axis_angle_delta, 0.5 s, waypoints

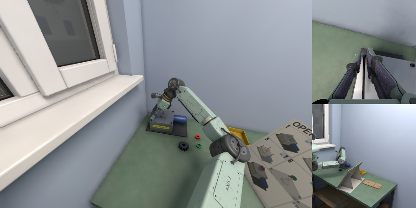R 760 209 120, -14 50 -86, 96 27 -1, 13. Base. Camera 242 27 537, 82 26 -51, 30 -95 0

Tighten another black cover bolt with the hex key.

position: 0.0 0.0 -0.2; rotation: -0.96 -0.26 -0.05 22.5
base: 0.0 0.0 0.0
